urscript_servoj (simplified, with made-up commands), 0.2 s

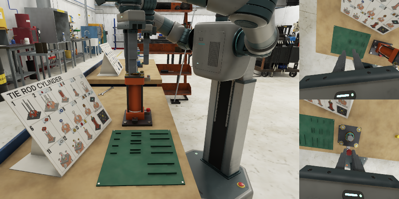R joints 121 26 -100 117 -64 82 -64, 474 -70 295, 1 -1 -100, -50 -86 1, 20. L joints 107 29 -89 78 -78 102 -138, 683 185 318, 0 0 -100, -15 -99 0, 25. Torso joints 637. Base. Camera 962 745 430, -50 -80 -33, -85 53 1
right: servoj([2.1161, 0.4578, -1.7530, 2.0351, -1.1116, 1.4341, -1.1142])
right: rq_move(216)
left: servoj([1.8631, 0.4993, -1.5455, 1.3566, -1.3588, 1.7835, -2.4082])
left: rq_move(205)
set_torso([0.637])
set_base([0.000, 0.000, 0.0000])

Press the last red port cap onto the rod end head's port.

right: servoj([2.0664, 0.4380, -1.7808, 2.0913, -1.1779, 1.3657, -1.0561])
right: rq_move(255)
left: servoj([1.8630, 0.5002, -1.5453, 1.3593, -1.3589, 1.7827, -2.4066])
